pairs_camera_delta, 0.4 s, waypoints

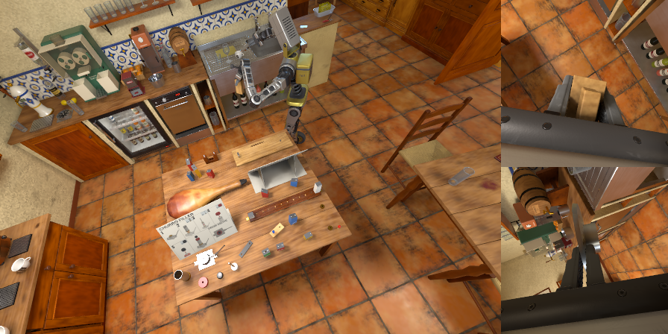R -5 -1137 1933, -76 9 64, 57 56 60, 7. L -105 -689 1708, -32 32 89, 42 -79 43, 34. Base. Camera 1421, -14 -53 -83

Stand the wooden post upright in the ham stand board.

R: position x=+1 y=+0 z=-2 rotation rx=+0.2 ry=-0.5 rz=+0.3 grip=-7 | L: position x=+1 y=+0 z=-1 grip=-10 | base forward=+103 left=+14 turn_left=+14.4
